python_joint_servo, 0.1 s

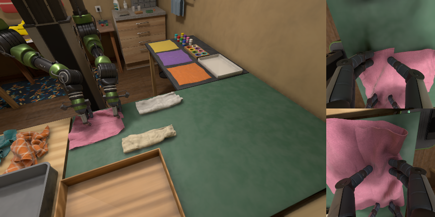R joints -47 16 61 -35 -54 -117, 460 116 21, -3 0 -100, -100 2 3, 35, tips 0 -27 145, 12 26 146, -12 26 146. L joints 11 -7 88 17 -46 152, 463 271 19, -3 0 -100, 99 -16 -3, 30, tips 0 24 146, 12 -23 147, -12 -23 147. Torso joints 752. Base. Camera 1090 342 600, -68 21 -70, 33 94 -4
right.servo_j([-0.821, 0.276, 1.058, -0.603, -0.946, -2.044])
right.gripper.move(0.035)
right.move_thumb(0.000, -0.027, 0.145)
right.move_index(0.012, 0.026, 0.146)
right.move_middle(-0.012, 0.026, 0.146)
left.servo_j([0.186, -0.120, 1.531, 0.302, -0.797, 2.649])
left.gripper.move(0.030)
left.move_thumb(0.000, 0.024, 0.146)
left.move_index(0.012, -0.023, 0.147)
left.move_middle(-0.012, -0.023, 0.147)
torso.move(0.752)
base.move(0.000, 0.000, 0.000)

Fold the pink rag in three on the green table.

right.servo_j([-0.817, 0.274, 1.074, -0.592, -0.951, -2.067])
right.gripper.move(0.011)
right.move_thumb(0.000, -0.009, 0.139)
right.move_index(0.012, 0.013, 0.143)
right.move_middle(-0.012, 0.013, 0.143)
left.servo_j([0.184, -0.121, 1.544, 0.296, -0.809, 2.657])
left.move_index(0.012, -0.022, 0.147)
